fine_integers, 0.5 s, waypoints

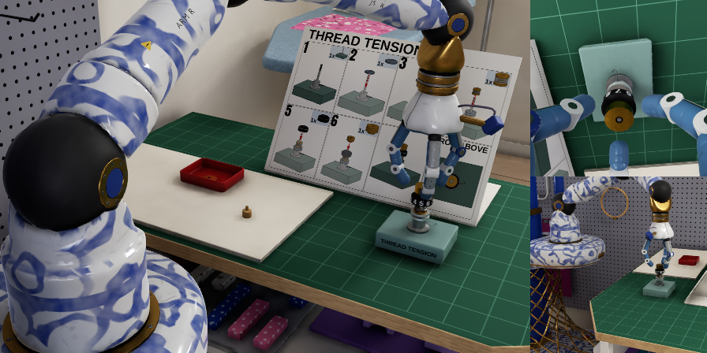R 591 -206 114, 1 0 -100, -80 59 0, 46, tips 0 -31 147, 27 15 146, -27 16 147. Base. Camera -349 -438 551, 80 43 -42, 49 -87 2
59066,-20615,11369,-14117,27986,-15,4619,0,-3136,14669,2678,1546,14632,-2665,1584,14660,0,0,0

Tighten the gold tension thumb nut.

55506,-19231,17622,-14120,27983,-7,6002,0,-3811,14666,3296,1912,14629,-3285,1889,14656,2,7,0
